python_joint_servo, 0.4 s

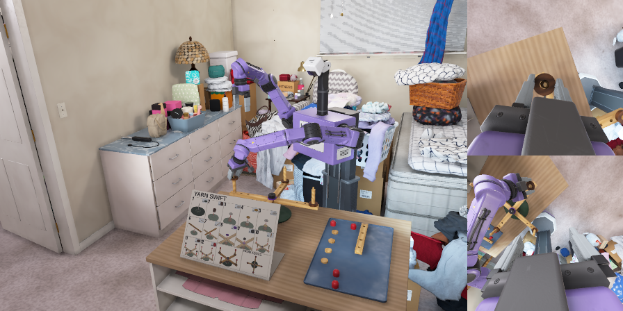R joints 153 9 43 54 27 -139 83, 498 -132 1338, 0 0 -100, 0 -100 0, 94. L joints 109 3 56 58 -13 -65 -35, 606 -76 995, 2 -48 -88, -100 -5 0, 41. Torso joints 752. Base. Camera 1498 1486 1770, -47 -81 -34, -85 52 -6
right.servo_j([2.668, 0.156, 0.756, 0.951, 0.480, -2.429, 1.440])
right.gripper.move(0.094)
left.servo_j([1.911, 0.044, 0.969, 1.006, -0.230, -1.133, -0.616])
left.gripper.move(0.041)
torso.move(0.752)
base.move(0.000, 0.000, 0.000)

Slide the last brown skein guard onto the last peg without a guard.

right.servo_j([2.667, 0.157, 0.756, 0.954, 0.476, -2.424, 1.438])
left.servo_j([1.841, 0.038, 0.958, 0.998, -0.279, -1.068, -0.655])
left.gripper.move(0.032)
torso.move(0.753)
